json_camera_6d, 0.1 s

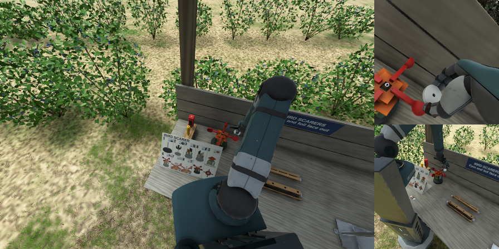R 361 53 980, -3 59 81, 48 -70 53, 39, tips 15 20 124, 21 74 125, 4 74 125. Base. Camera 1051, 0 -60 -80
{"arm": {"position": [0.361, 0.053, 0.980], "rotation": [-0.877, -0.403, 0.261, 0.479, -0.702, 0.526], "gripper": 0.039, "thumb": [0.015, 0.020, 0.124], "index": [0.021, 0.074, 0.125], "middle": [0.004, 0.074, 0.125]}, "base": [0.000, 0.000, 0.000]}

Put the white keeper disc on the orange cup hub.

{"arm": {"position": [0.310, 0.044, 1.002], "rotation": [-0.931, -0.305, 0.201, 0.365, -0.748, 0.554], "gripper": 0.024, "thumb": [0.016, 0.036, 0.121], "index": [0.020, 0.064, 0.123], "middle": [0.004, 0.067, 0.123]}, "base": [0.000, 0.000, 0.000]}
